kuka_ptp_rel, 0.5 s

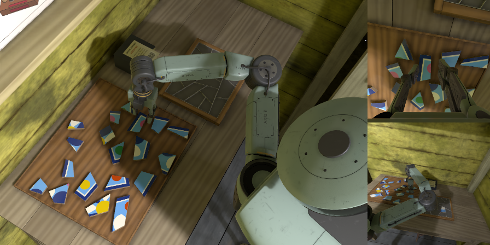R joints 55 108 -84 108 -71 91 118, 690 11 64, 0 -1 -100, -90 -44 1, 44. Torso joints 562. Base. Camera 172 477 1267, 29 -39 -87, -70 -71 9

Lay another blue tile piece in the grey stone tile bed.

PTP_REL {A1 -2.60, A2 -0.57, A3 -1.94, A4 0.18, A5 -1.08, A6 -1.70, A7 2.75}
